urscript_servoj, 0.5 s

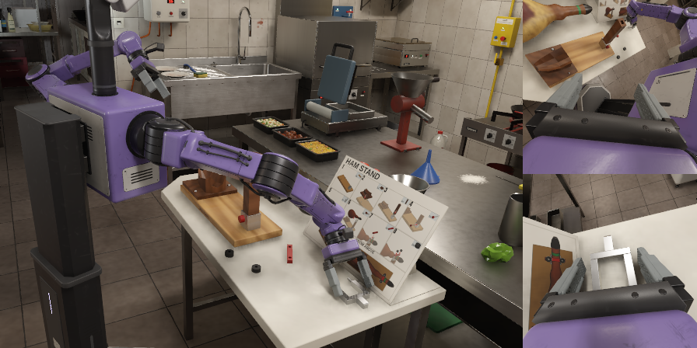R joints 82 73 61 85 23 99 106, 393 -631 29, -24 -67 -71, -94 34 0, 94. L joints 143 89 69 132 115 88 -29, 340 177 425, 7 -73 -68, -81 -44 40, 94. Torso joints 792. Base. Camera -549 -1149 774, 68 63 -38, 70 -72 4
servoj([1.4229, 1.2797, 1.0663, 1.4755, 0.4017, 1.7273, 1.8559]) # right
rq_move(1) # right
servoj([2.4931, 1.5491, 1.2036, 2.2992, 2.0086, 1.5303, -0.5019]) # left
rq_move(0) # left
set_torso([0.792])
set_base([0.000, 0.000, 0.0000])

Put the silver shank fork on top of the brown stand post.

servoj([1.3965, 1.2676, 1.0660, 1.4469, 0.4216, 1.6841, 1.8782]) # right
set_base([0.000, 0.000, 0.0001])
